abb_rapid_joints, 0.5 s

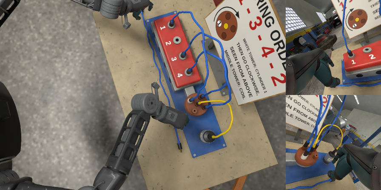R joints 106 28 -113 82 -126 84 -82, 697 -227 1009, 16 -19 -97, 74 -63 25, 16, tips 15 25 124, 15 69 126, 6 43 74, -10 40 66. L joints 94 44 -94 86 50 -67 71, 713 263 1006, 18 2 -98, -93 -32 -17, 28, tips 15 -17 125, 15 -77 126, 6 -43 74, -10 -40 66. Torso joints 297. Base. Camera 541 -216 1956, 5 14 -99, 95 -32 0
T_ROB_R: MoveAbsJ [105.8,28.3,-112.9,82.1,-125.7,83.7,-81.9], vmax, fine, tool0;
T_ROB_R: g_MoveTo 15.8;
T_ROB_R: Set_thumb [15.4,25.1,124.4];
T_ROB_R: Set_index [14.9,68.6,125.6];
T_ROB_R: Set_middle [6.1,43.2,74.1];
T_ROB_R: Set_ring [-10.1,40.2,65.7];
T_ROB_L: MoveAbsJ [93.9,43.9,-94.2,85.9,50.0,-66.5,71.2], vmax, fine, tool0;
T_ROB_L: g_MoveTo 28.2;
T_ROB_L: Set_thumb [15.3,-16.9,124.7];
T_ROB_L: Set_index [15.1,-76.7,125.6];
T_ROB_L: Set_middle [6.4,-43.5,74.2];
T_ROB_L: Set_ring [-9.7,-40.4,66.0];
Set_torso [297.1];
Set_base [0.0,0.0,0.0];

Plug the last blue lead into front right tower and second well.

T_ROB_R: MoveAbsJ [106.3,27.4,-118.1,80.2,-125.9,82.3,-100.5], vmax, fine, tool0;
T_ROB_R: g_MoveTo 15.9;
T_ROB_R: Set_thumb [15.8,24.9,124.4];
T_ROB_R: Set_index [14.7,68.2,125.6];
T_ROB_R: Set_middle [5.7,43.5,74.0];
T_ROB_R: Set_ring [-10.1,40.2,65.8];
T_ROB_L: MoveAbsJ [96.2,40.0,-101.1,82.7,46.0,-70.0,59.0], vmax, fine, tool0;
T_ROB_L: g_MoveTo 28.4;
T_ROB_L: Set_thumb [15.4,-16.7,124.8];
T_ROB_L: Set_index [15.1,-76.8,125.6];
T_ROB_L: Set_middle [6.3,-43.5,74.0];
T_ROB_L: Set_ring [-9.7,-40.5,65.8];
